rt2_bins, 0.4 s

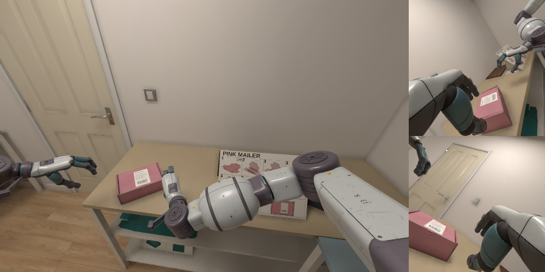R 706 75 953, 70 9 -71, 70 10 71, 61, tips 21 17 153, 30 99 154, 6 99 154. L 732 438 1016, 23 -40 -88, -46 76 -47, 61, tips 21 -17 153, 30 -99 154, 6 -99 154. Base. Camera 152 -12 1543, 85 -11 -52, -13 -99 0

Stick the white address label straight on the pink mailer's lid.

0 137 99 140 128 128 128 123 128 128 128 128 128 128 128 128 128 125 130 129 128 128 128 123 128 128 128 128 128 128 128 128 128 128 128 128
